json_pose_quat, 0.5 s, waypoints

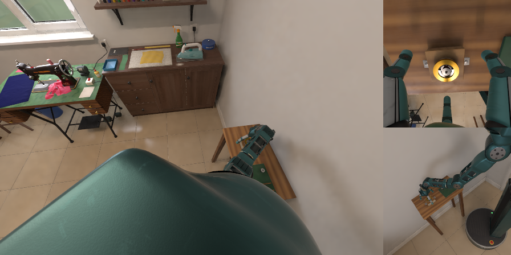R 617 20 63, 0 0 -100, -95 -31 0, 148, tips 0 -84 153, 72 42 153, -72 42 153. Base. Camera 79 47 847, 37 36 -85, 69 -72 0
{"arm": {"position": [0.617, 0.020, 0.063], "rotation": [0.001, 0.809, -0.588, 0.001], "gripper": 0.148, "thumb": [0.000, -0.084, 0.153], "index": [0.072, 0.042, 0.153], "middle": [-0.072, 0.042, 0.153]}, "base": [0.000, 0.000, 0.000]}

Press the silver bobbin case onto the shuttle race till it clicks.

{"arm": {"position": [0.610, 0.007, 0.078], "rotation": [0.001, 0.820, -0.572, 0.001], "gripper": 0.125, "thumb": [0.000, -0.070, 0.153], "index": [0.061, 0.035, 0.153], "middle": [-0.061, 0.035, 0.153]}}
